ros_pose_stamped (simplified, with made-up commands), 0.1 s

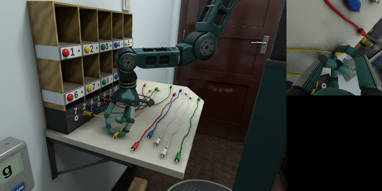R 268 366 11, -18 48 -86, -30 80 51, 30, tips 0 29 107, 17 10 153, -17 10 153. Base. Camera -150 751 353, 60 -72 -35, -76 -65 4
pose: {position: {x: 0.2685, y: 0.3659, z: 0.0114}, orientation: {x: 0.172, y: -0.948, z: -0.262, w: 0.048}}
gripper: {position: 0.0297}
thumb: {thumb_x: 0.0000, thumb_y: 0.0293, thumb_z: 0.1068}
index: {index_x: 0.0174, index_y: 0.0101, index_z: 0.1526}
middle: {middle_x: -0.0173, middle_y: 0.0100, middle_z: 0.1526}
base: {forward: 0.0000, left: 0.0000, turn_left: 0.000}

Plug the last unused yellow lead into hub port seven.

pose: {position: {x: 0.2686, y: 0.3660, z: 0.0114}, orientation: {x: 0.172, y: -0.948, z: -0.262, w: 0.048}}
gripper: {position: 0.0135}
thumb: {thumb_x: 0.0000, thumb_y: 0.0292, thumb_z: 0.1067}
index: {index_x: 0.0004, index_y: 0.0001, index_z: 0.1456}
middle: {middle_x: -0.0003, middle_y: 0.0000, middle_z: 0.1456}
